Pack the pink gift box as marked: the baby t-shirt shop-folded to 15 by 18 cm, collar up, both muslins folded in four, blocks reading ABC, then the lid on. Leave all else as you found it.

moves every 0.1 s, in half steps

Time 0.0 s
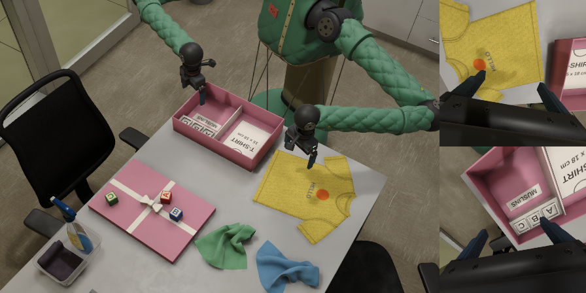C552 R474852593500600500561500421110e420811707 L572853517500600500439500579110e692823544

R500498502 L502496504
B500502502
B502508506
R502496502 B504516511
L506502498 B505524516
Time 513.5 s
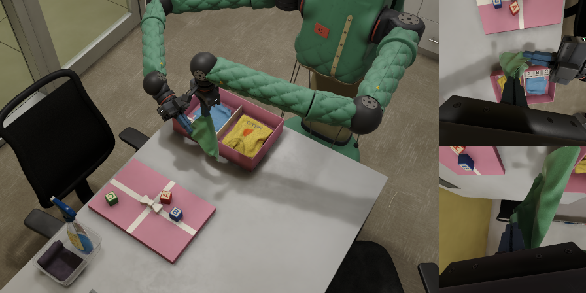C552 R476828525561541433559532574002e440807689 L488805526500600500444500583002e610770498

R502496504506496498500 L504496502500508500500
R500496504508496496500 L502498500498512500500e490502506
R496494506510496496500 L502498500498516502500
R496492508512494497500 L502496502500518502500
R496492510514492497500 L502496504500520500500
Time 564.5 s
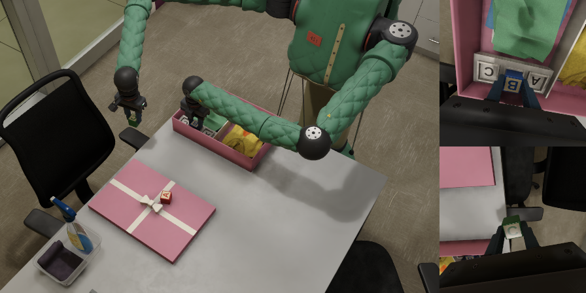C552 R417854562500600500409500541035e431788688 L476875572500600500583500444035e579807500

L504498500500500502508
hold
L502496502500500500500
L502496502
hold
hold
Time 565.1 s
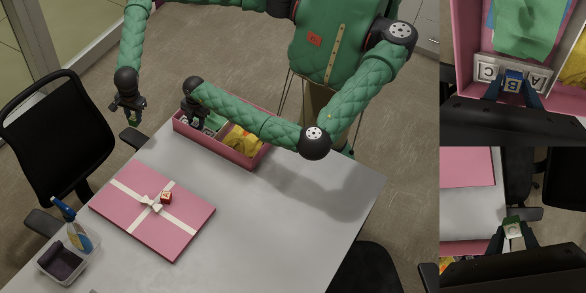C552 R417855562500600500409500541035e431788688 L476875572500600500583500444043e579807500

hold
hold
Re497498486 L502490500
L502482500
L502468502
L504458500
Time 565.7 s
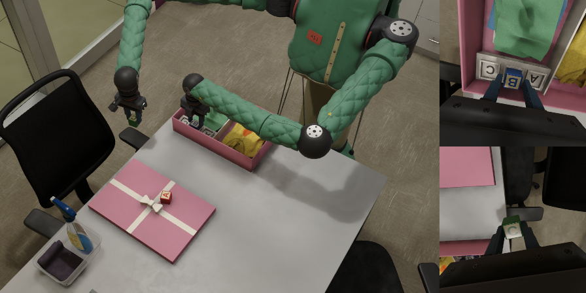C552 R417855562500600500409500541035e431787688 L476870572500600500583500444043e579805500

R504494502 L504442490500494500500
R504496504500502500500 L505438478500486500503
R506496508 L504448460500478500500
R510496510500504500500 L501462446500470500505
R515496511 L499476442500466500500
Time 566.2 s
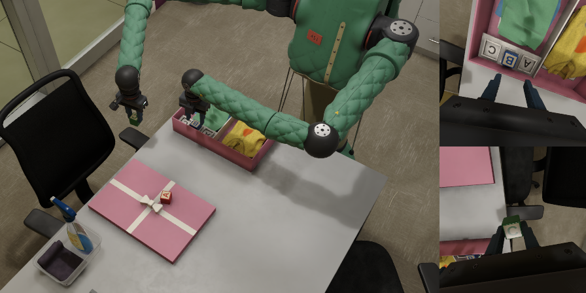C552 R419855564500600500410500543035e431787689 L476858562500600500592500461048e583799496

R517496515500504500500 L499482442500464500500e510494492
R517496517500504500500 L497486444500464500500e512496491
R521494519500504500500 L495488444498466500500e510502494
R525496519500504500500 L495492444498466500500e506502496
R525496519 L495492444500464500500
